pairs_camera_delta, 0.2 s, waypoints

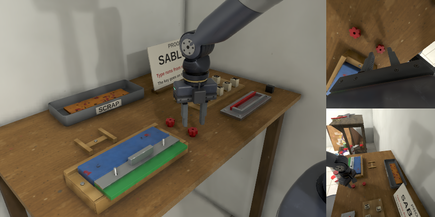R 87 36 794, 1 88 47, 98 -10 17, 40. Base. Camera 455, -1 -88 -47

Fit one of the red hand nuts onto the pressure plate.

position x=+0 y=+2 z=+1 rotation rx=+0.1 ry=+0.1 rz=+0.1 | base forward=+0 left=+0 turn_left=+0.0
